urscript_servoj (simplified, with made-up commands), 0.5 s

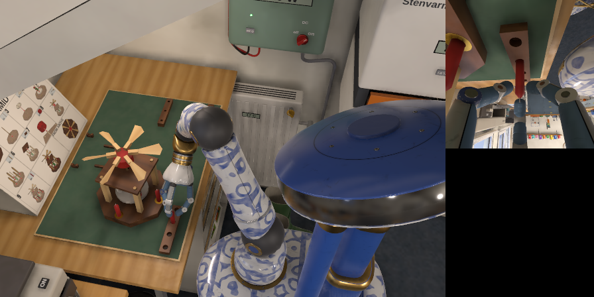R joints 18 22 -31 125 42 74 141, 337 -98 881, 8 65 -75, -81 48 33, 22, tips 0 -19 146, 16 9 147, -16 10 146. Torso joints 447. Base. Camera 50 605 2062, 12 -63 -77, -98 -19 0
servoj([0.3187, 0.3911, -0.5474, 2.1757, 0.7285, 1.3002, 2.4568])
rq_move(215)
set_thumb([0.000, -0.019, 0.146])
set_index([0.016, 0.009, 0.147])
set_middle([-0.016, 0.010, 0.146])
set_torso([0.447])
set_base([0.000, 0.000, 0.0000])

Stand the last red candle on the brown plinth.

rq_move(255)
set_thumb([0.000, -0.012, 0.146])
set_index([0.009, 0.005, 0.147])
set_middle([-0.009, 0.005, 0.147])
